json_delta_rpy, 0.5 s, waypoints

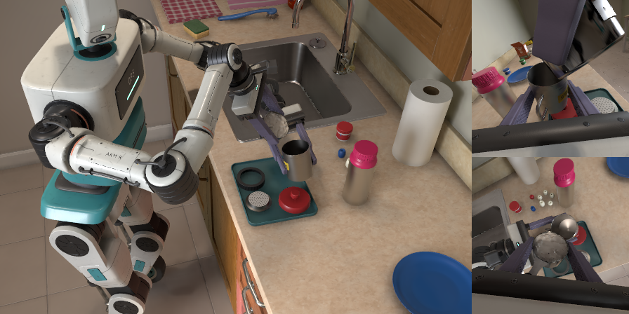R 512 -12 211, 45 22 -86, -6 -96 -27, 73. L 579 -41 118, 44 -86 -25, -90 -41 -16, 69. Base. Camera 557 -1013 1049, -10 72 -69, 99 15 0

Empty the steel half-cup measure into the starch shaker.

{"right": {"position": {"x": 3.1, "y": -0.7, "z": -1.7}, "rotation": {"roll": 1.3, "pitch": 2.4, "yaw": 0.3}, "grip": 0.49}, "left": {"position": {"x": 8.4, "y": -14.9, "z": 7.5}, "rotation": {"roll": -2.2, "pitch": -2.4, "yaw": 0.6}, "grip": 0.46}, "base": {"forward": -0.1, "left": 0.0, "turn_left": 0.0}}
